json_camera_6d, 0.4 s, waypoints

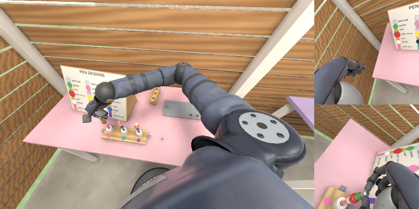R -283 66 532, 0 62 79, -96 -21 17, 3, tips 18 33 107, 20 57 107, 7 45 63, -10 43 56, -22 42 51. L -514 72 177, 0 62 79, 56 65 -51, 96, tips 15 12 123, 21 -106 124, 4 -106 125, -13 -107 122, -28 -104 102. Base. Head -34 52. Camera 625, 0 -62 -79
{"right": {"position": [-0.283, 0.066, 0.532], "rotation": [-0.271, 0.757, -0.595, -0.963, -0.214, 0.166], "gripper": 0.003, "thumb": [0.018, 0.033, 0.107], "index": [0.020, 0.057, 0.107], "middle": [0.007, 0.045, 0.063], "ring": [-0.010, 0.043, 0.056], "little": [-0.022, 0.042, 0.051]}, "left": {"position": [-0.514, 0.072, 0.177], "rotation": [0.828, -0.442, 0.346, 0.561, 0.650, -0.512], "gripper": 0.096, "thumb": [0.015, 0.012, 0.123], "index": [0.021, -0.106, 0.124], "middle": [0.004, -0.106, 0.125], "ring": [-0.013, -0.107, 0.122], "little": [-0.028, -0.104, 0.102]}, "base": [0.000, 0.000, 0.000], "head": [-0.595, 0.904]}

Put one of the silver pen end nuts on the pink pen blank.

{"right": {"position": [-0.284, 0.068, 0.536], "rotation": [-0.276, 0.756, -0.594, -0.961, -0.220, 0.167], "gripper": 0.000, "thumb": [0.018, 0.038, 0.105], "index": [0.020, 0.051, 0.104], "middle": [0.007, 0.044, 0.063], "ring": [-0.010, 0.043, 0.056], "little": [-0.021, 0.042, 0.051]}, "left": {"position": [-0.513, 0.071, 0.177], "rotation": [0.828, -0.442, 0.346, 0.561, 0.650, -0.512], "gripper": 0.096, "thumb": [0.015, 0.012, 0.123], "index": [0.021, -0.106, 0.124], "middle": [0.004, -0.106, 0.125], "ring": [-0.013, -0.107, 0.122], "little": [-0.028, -0.104, 0.102]}, "base": [0.000, 0.000, 0.001], "head": [-0.595, 0.904]}
